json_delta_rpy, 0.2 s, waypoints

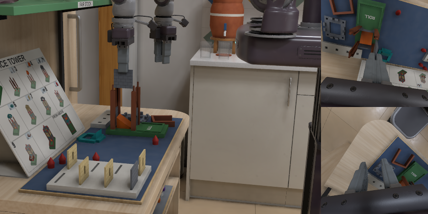R 420 -238 208, 1 0 -100, -76 65 -1, 32. L 487 55 221, 0 0 -100, -5 100 0, 3. Base. Camera 112 1452 467, 18 -95 -25, -98 -19 2

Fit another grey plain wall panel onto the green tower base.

{"right": {"position": {"x": -0.1, "y": -0.2, "z": 0.0}}, "left": {"position": {"x": -0.7, "y": 0.1, "z": -4.9}, "grip": 0.00}}
